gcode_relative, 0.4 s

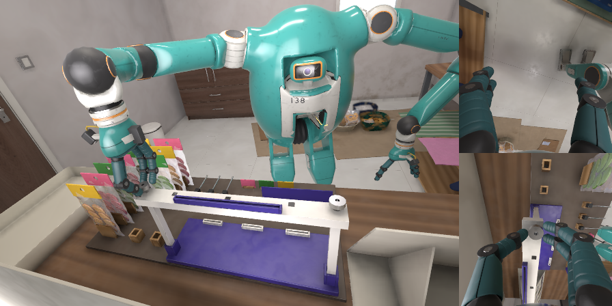R 526 -460 1022, 0 -2 -100, -98 18 0, 23, tips 0 -21 145, 12 20 147, -12 20 147. L 117 364 589, 0 0 -100, -1 -100 0, 126, tips 0 75 145, 12 -74 147, -12 -74 147. Base. Camera 909 -218 1298, -85 -10 -52, -1 98 -18

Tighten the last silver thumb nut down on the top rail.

T1 G91 G1 X-0.9 Y-1.0 Z-0.2 A0.0 B0.1 C-24.1 S12.8
T1 M100 (thumb) 0.0 -1.1 0.7
T1 M100 (index) 0.0 -4.2 0.0
T1 M100 (middle) 0.0 -5.6 0.8
